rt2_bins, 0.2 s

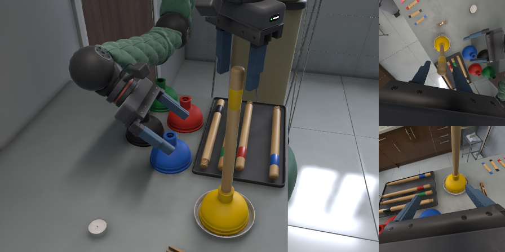R 832 -103 171, -3 80 -59, 100 4 0, 110. L 889 22 357, -1 0 -100, -59 -80 0, 55. Camera 1382 83 632, -76 -22 -61, -27 96 0

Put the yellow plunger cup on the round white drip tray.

0 128 128 128 128 128 128 0 127 128 155 128 128 128 127
